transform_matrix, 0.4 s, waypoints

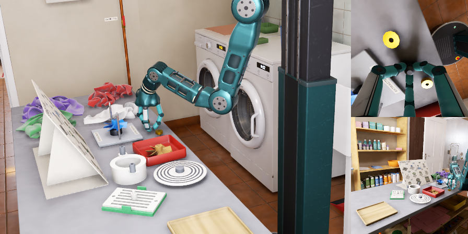R 411 -254 836, 0 0 -100, -61 79 0, 18, tips 0 -17 151, 15 9 152, -15 9 152. Base. Camera 625 1483 1514, -17 -92 -35, -98 20 -7
matrix: -0.793 -0.609 -0.005 0.411 -0.609 0.793 -0.004 -0.254 0.006 0.000 -1.000 0.836; gripper: 0.018; thumb: 0.000 -0.017 0.151; index: 0.015 0.009 0.152; middle: -0.015 0.009 0.152
base: 0.000 0.000 0.000

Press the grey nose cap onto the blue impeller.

matrix: -0.793 -0.609 -0.004 0.412 -0.609 0.793 -0.005 -0.254 0.006 -0.001 -1.000 0.839; gripper: 0.003; thumb: 0.000 0.001 0.141; index: -0.008 -0.005 0.136; middle: 0.009 -0.005 0.135
